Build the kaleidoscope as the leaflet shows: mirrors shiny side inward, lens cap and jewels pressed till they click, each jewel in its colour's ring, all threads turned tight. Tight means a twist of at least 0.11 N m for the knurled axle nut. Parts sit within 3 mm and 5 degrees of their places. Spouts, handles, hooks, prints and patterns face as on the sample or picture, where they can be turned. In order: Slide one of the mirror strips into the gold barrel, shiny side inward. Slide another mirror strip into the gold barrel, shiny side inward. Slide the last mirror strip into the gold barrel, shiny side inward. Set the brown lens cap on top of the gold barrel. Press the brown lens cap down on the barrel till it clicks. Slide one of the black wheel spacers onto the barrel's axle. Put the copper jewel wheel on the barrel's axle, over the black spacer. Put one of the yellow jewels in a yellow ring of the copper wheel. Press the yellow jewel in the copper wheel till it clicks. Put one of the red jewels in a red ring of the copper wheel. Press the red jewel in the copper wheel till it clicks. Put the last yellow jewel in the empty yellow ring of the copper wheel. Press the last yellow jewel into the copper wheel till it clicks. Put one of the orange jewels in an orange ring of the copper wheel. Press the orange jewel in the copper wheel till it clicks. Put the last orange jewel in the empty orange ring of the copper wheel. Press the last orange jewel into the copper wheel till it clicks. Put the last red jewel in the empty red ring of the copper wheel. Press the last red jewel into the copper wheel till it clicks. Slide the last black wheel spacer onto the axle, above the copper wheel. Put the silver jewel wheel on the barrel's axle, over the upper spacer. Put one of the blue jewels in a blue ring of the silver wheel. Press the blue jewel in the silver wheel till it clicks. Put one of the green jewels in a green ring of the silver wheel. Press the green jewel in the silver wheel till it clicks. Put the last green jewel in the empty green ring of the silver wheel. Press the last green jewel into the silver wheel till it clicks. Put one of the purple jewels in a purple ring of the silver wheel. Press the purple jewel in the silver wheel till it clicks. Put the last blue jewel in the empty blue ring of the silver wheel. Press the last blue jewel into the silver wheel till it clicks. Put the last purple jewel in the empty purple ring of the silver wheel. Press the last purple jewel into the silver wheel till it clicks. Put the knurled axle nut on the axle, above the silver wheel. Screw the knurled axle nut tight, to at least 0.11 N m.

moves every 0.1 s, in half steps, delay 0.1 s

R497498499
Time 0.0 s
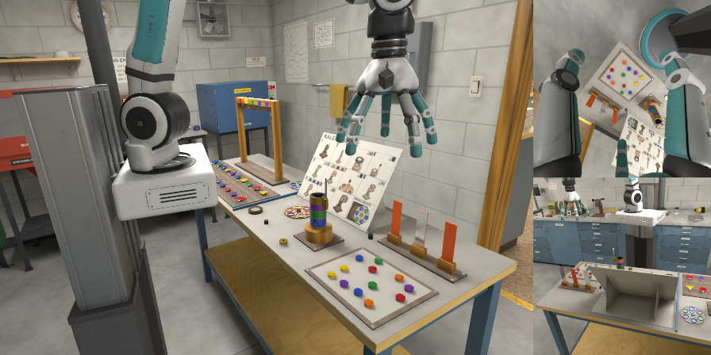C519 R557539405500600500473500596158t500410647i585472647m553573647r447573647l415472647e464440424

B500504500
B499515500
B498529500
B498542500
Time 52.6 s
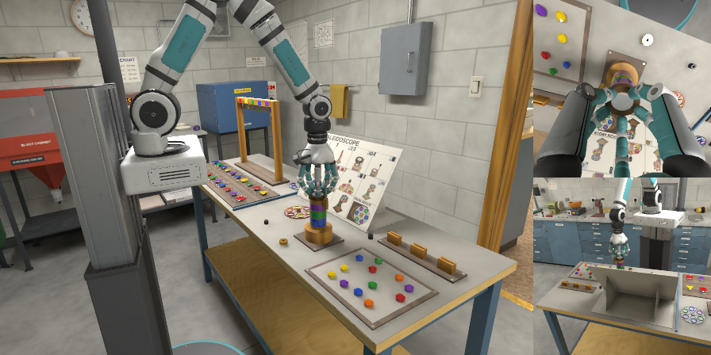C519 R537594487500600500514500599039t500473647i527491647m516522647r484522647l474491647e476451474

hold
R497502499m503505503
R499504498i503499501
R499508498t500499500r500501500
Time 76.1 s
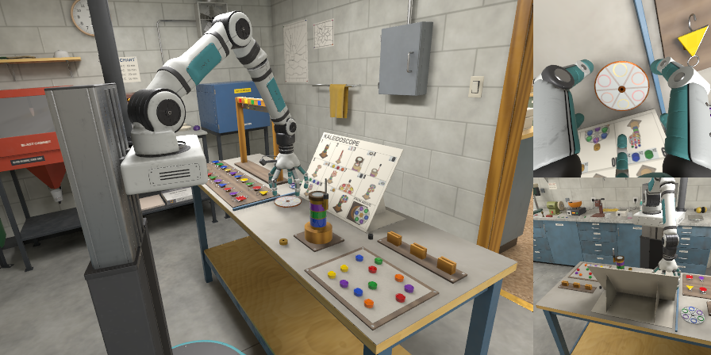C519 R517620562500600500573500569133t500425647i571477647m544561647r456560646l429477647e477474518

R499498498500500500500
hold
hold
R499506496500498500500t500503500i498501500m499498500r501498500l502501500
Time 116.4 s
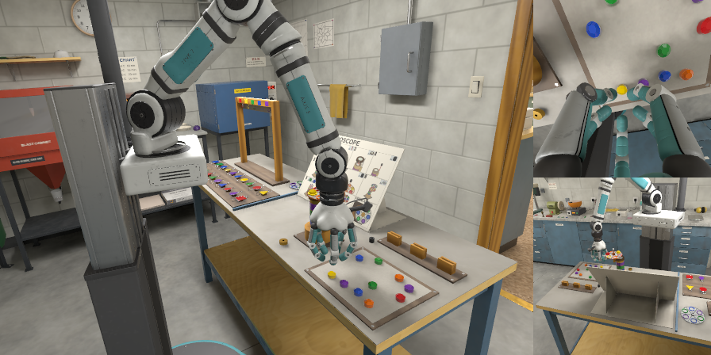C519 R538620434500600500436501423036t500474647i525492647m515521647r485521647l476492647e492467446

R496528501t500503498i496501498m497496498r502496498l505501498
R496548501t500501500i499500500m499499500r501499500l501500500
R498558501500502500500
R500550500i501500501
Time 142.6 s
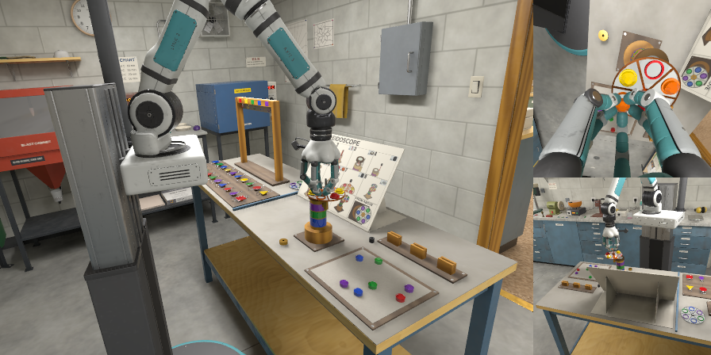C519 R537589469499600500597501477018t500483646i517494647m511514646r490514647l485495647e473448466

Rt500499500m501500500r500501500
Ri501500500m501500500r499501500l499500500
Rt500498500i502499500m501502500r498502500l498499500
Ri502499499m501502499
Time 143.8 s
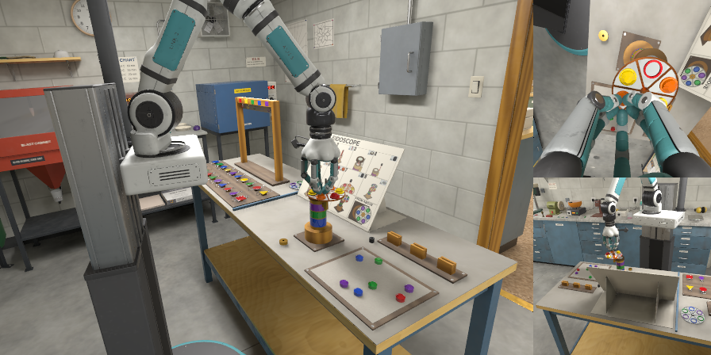C519 R537587469500600500597500477011t500487647i513496647m508511647r492511647l488496647e470447466

R497506499m500499501r500499500
R499510498t500500501m500500501
R499514498t500501500
R497516499
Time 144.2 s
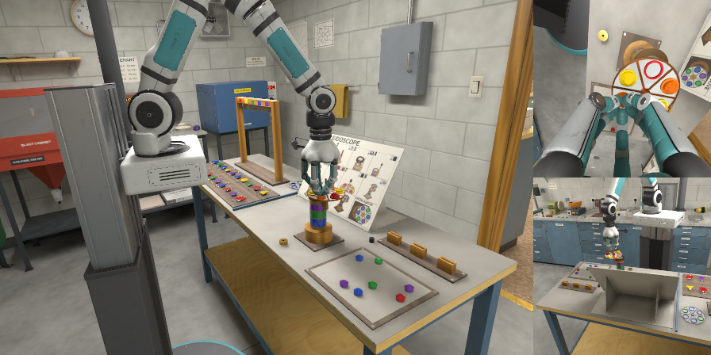C519 R537588469500600500597500477009t500487647i512496647m508510647r493510647l488496647e471447466

R497518499
R497522499t500501499i499501499l501500499
R495526497
R495530497
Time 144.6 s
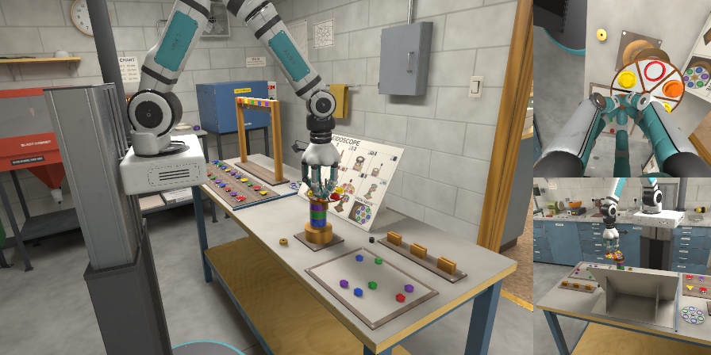C519 R537590469500600500597500477008t500488647i512496647m507510647r492510647l488496647e473448466

R495530497r501499499l502501499
R495530497501500502500r502499499l502501500
Rm499499500
Rt500504498i495502497m497495497r505494497l506502497
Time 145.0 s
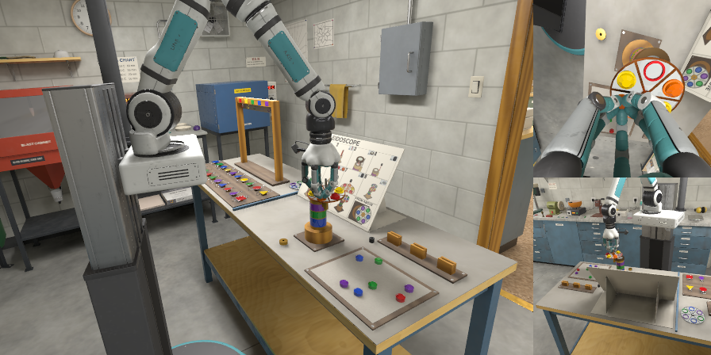C519 R537590469501600500597499477009t500488646i512496646m507510646r492510647l488496647e473449466

R495528497t500506497i493503496m495493496r506493495l508502495
R495514497
R496496499
R495464497499502503500
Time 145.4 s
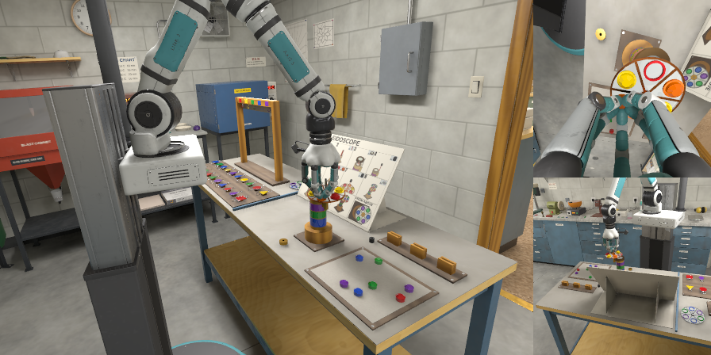C519 R537590469501600501597499477008t500488646i512496646m507510646r493510646l488496646e473448466

R498436494t500504498i494502497m496495497r504495497l506502497
R505436484500506500500t500499500i499500499m499499499r500499500l501500500
R515462468500508500500t500496501i504499501m502503501r497503501l497499501
R530504449500508500500t500493501i507498501m504506501r496506501l494498501
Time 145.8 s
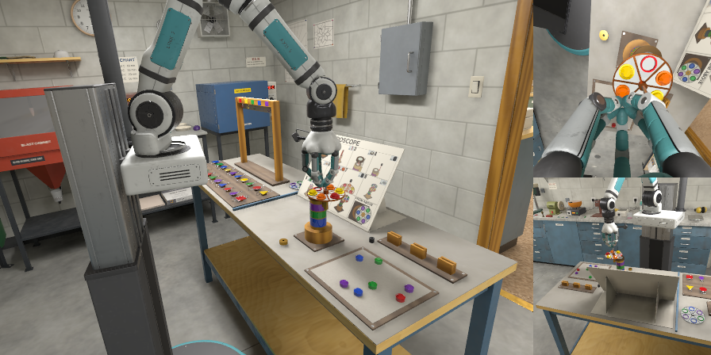C519 R537580468500600500597500475006t500489646i511496646m506509646r493509646l489496646e466445466

R540534435500508500500t500491500i509497500m505508500r494508500l491497500
R545550425500510500500t500489500i511496500m507509500r494509500l489497500
R547554422500510500500t500491500m506508500r495508500l491497500
R546556420499510498500
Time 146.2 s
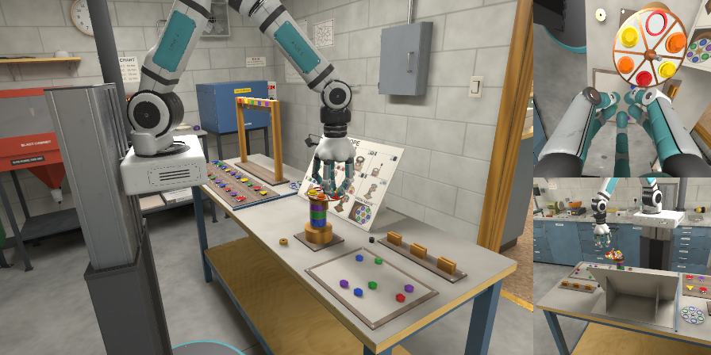C519 R545585455499600500595501469024t500479646i520494646m511516646r488516646l481494646e475450461

R546556420499510498500
R548554420499508498500r499501500
R548552420499508498500
R548550420497510499500
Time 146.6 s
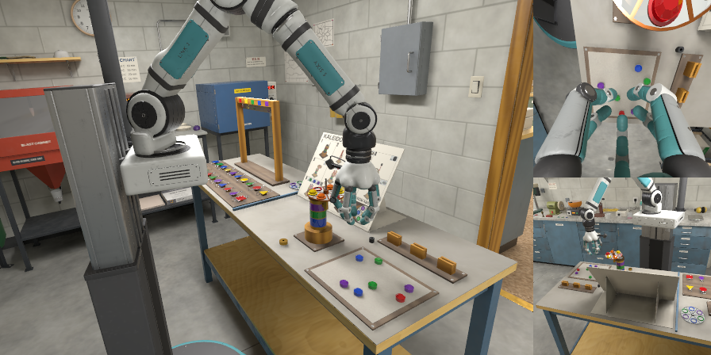C519 R556597438500600501593501462036t500474647i525492646m515521647r485521646l476492646e488461452

R548550420497510499500
R548550420499510498500
R547548422499510498500
R539542433499508498500
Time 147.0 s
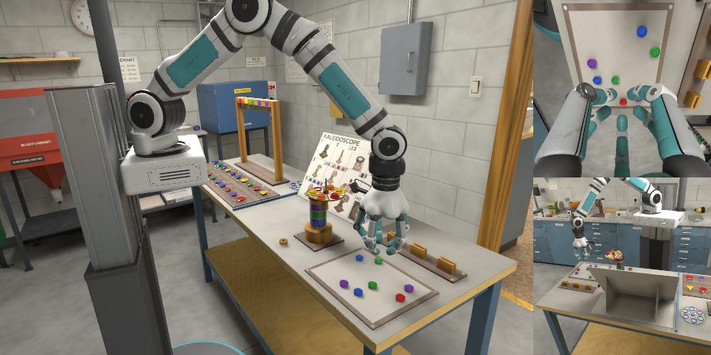C519 R567609420500600501590501455036t500474647i525492646m515521647r485521646l476492647e498475442

R530534449500506500500
R516530472
R503526491
R498516501
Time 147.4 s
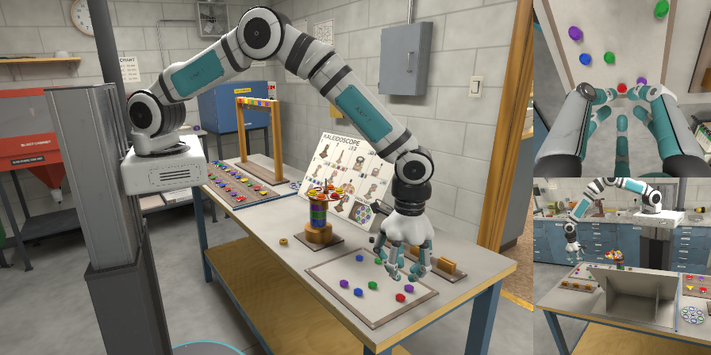C519 R574617409499600501587501451036t500474647i525492646m515521647r485521646l476492647e503487436

hold
hold
R498496501
hold
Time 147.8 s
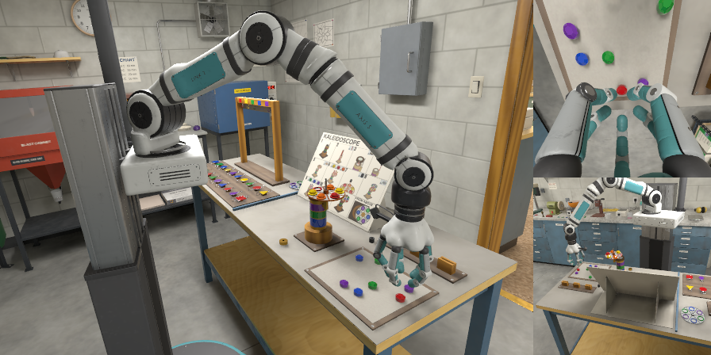C519 R574620409500600501587501451036t500474647i525492646m515521647r485521646l476492647e504488435

hold
hold
R499496503
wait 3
R498512501t500501500m499499500l501500500
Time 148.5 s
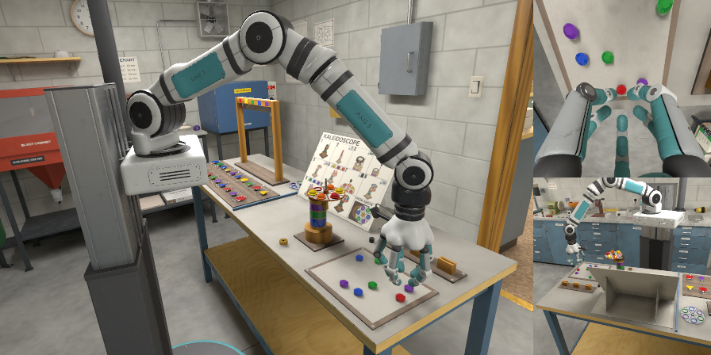C519 R574619409500600501587501451036t500474647i525492646m515521647r485521646l476492647e504488436

R496530499499502498500t500504498i495502498m497495498r503496498l505502498
R496548499t500501500i500501500m499499500r500499500l501501500
R496558499500502500500t500501499i499501499m499499499r501498499l502501499
R497548499t500503499i496501498m497496498r503496498l505502498
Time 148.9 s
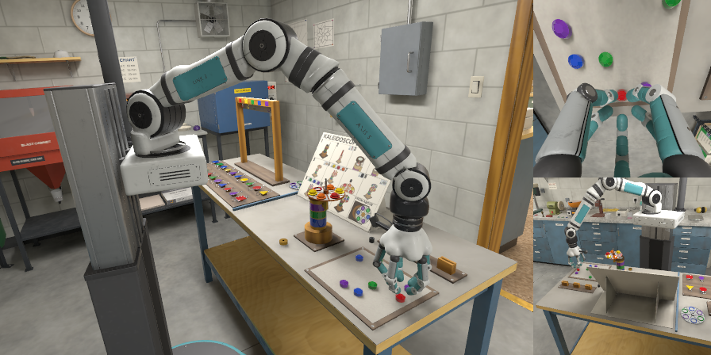C519 R574627409500600500587500451031t500476646i523493646m514519646r486519646l478493646e505492435

R497532499t500500501i501499501m500500501r500501501l500500501
R498514501t500502501i499500501m499498501r501499501l502501501
R496502501500498500500t500502501i499500502m499499502r501499502l502500502
Rt500504501i497501501m498497501r502497501l504501501
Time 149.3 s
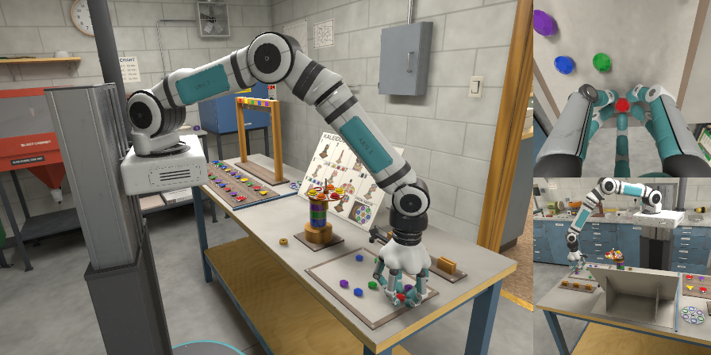C519 R574634408500600501587500450028t500477646i523493646m513517646r487518646l480494646e507498434

R498498501t500504500i496501500m497496500r503496500l505501500
Rt500505500i495502500m496495500r503496500l506502500
Rt500506500i495502500m496495500r503495500l506502500
Rt500501500i495502500m499499499r503496500l501501499
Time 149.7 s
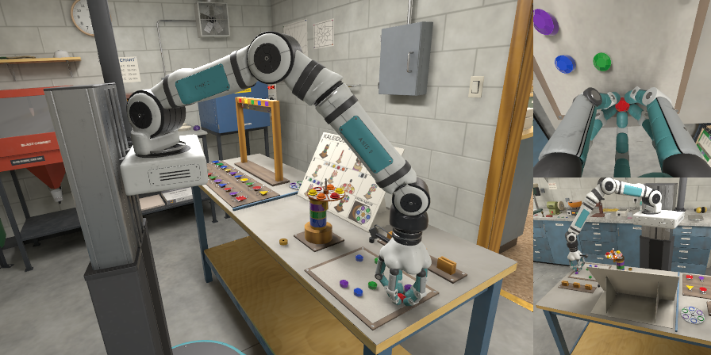C519 R574633408500600501587500451020t500482647i518494647m511514648r490514647l484495648e507498434

Rt500502499i498501499m497497498r501498499l504501498
R498498501t500506497i494502496m494492495r504494496l509503495
R496486501t500509495i490503493m492489493r507491493l513504493
R497470503t500510494i488504493m491487492r508489492l515505492
R492454513499502498500
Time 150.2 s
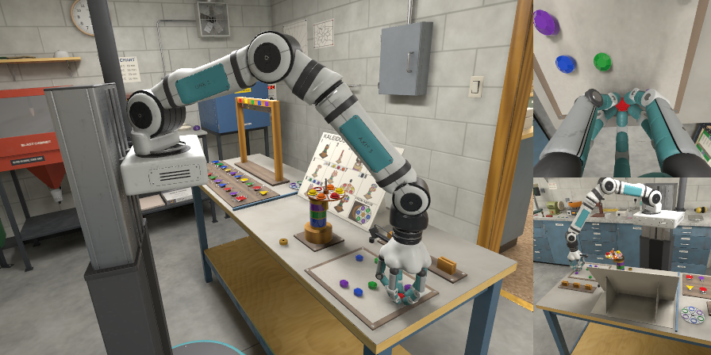C519 R574632408500600501587501451017t500483647i517495646m510514647r491513647l485495647e507497434

R485440526500506500500t500509495r507490493l514504492
R479426540500510500500m491488492
R475418552500514500500
R470414558500514500500
